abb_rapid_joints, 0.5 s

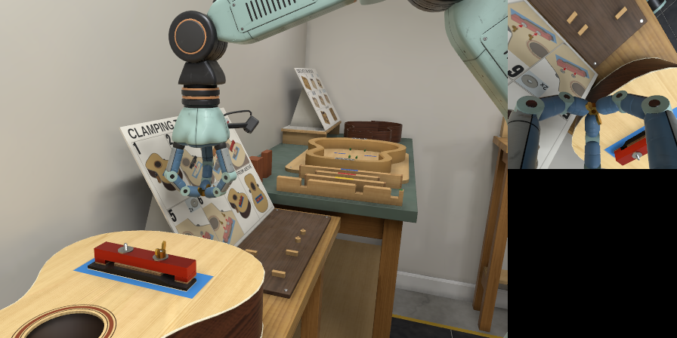R joints -7 20 80 -2 69 -100, 522 57 147, -1 -1 -100, -29 96 0, 9, tips 0 -12 132, 12 6 132, -10 6 132. Torso joints 154. Base. Camera 225 628 354, 33 -91 -24, -94 -35 2
MoveAbsJ [-6.5,20.4,79.5,-1.7,69.3,-99.7], vmax, fine, tool0;
g_MoveTo 8.8;
Set_thumb [0.0,-12.1,132.0];
Set_index [12.2,6.5,132.4];
Set_middle [-9.7,5.7,132.0];
Set_torso [153.9];
Set_base [0.0,0.0,0.0];

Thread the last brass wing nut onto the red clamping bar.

MoveAbsJ [-18.8,29.2,65.4,-3.5,74.9,-108.7], vmax, fine, tool0;
g_MoveTo 0.0;
Set_thumb [0.0,-10.9,130.7];
Set_index [7.1,4.4,129.4];
Set_middle [-5.5,5.1,129.9];
Set_base [0.2,0.1,0.0];
